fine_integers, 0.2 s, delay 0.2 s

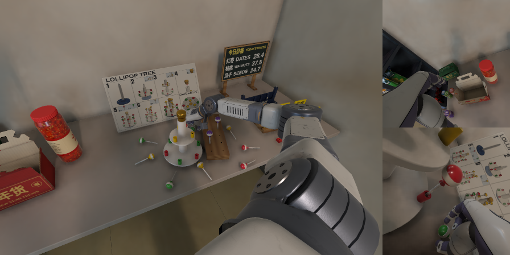R 553 -577 19, 10 -23 -97, 92 39 0, 23, tips 15 20 125, 15 73 126, 6 44 74, -10 40 66, -21 39 60. L 623 80 547, 0 0 -100, -100 0 0, 96, tips 15 12 123, 21 -106 124, 4 -106 125, -13 -107 122, -28 -104 102. Base. Head -48 42. Camera 106 -63 630, 50 -56 -66, -75 -66 0
55300,-57690,1911,16129,24370,-1989,2322,1478,2017,12471,1512,7307,12583,621,4370,7391,-987,4009,6589,-2141,3878,5967,62321,8026,54704,22214,-22207,5,9600,1508,1200,12308,2108,-10566,12423,399,-10619,12530,-1252,-10690,12154,-2813,-10437,10222,0,0,0,-8438,7272

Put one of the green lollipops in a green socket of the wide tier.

55320,-57691,1949,16128,24366,-1986,1219,1486,2759,12473,1515,6442,12594,617,4383,7416,-989,4013,6605,-2073,3928,5989,62345,8001,54707,22214,-22209,7,9600,1508,1199,12309,2108,-10565,12424,399,-10619,12530,-1252,-10690,12154,-2813,-10437,10222,-7,1,0,-8410,7273
